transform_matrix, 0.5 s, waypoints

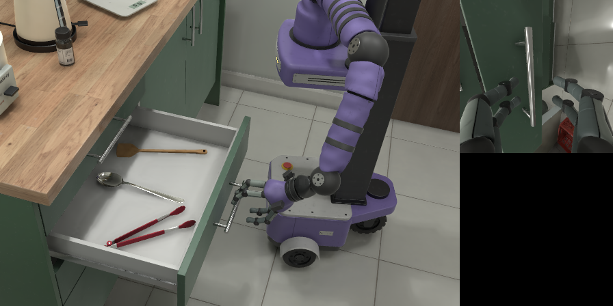R 251 520 44, 75 -18 -64, -63 15 -77, 55, tips 19 -35 147, 18 36 147, -18 35 146, -18 -36 146. Camera 320 1575 1178, -1 -74 -67, -100 -4 6
matrix: -0.229 -0.625 0.746 0.251 -0.973 0.145 -0.177 0.520 0.003 -0.767 -0.642 0.044; gripper: 0.055; thumb: 0.019 -0.035 0.147; index: 0.018 0.036 0.147; middle: -0.018 0.035 0.146; ring: -0.018 -0.036 0.146

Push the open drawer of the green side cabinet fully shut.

matrix: -0.230 -0.625 0.746 0.290 -0.973 0.146 -0.178 0.511 0.002 -0.767 -0.642 0.044; index: 0.018 0.035 0.147
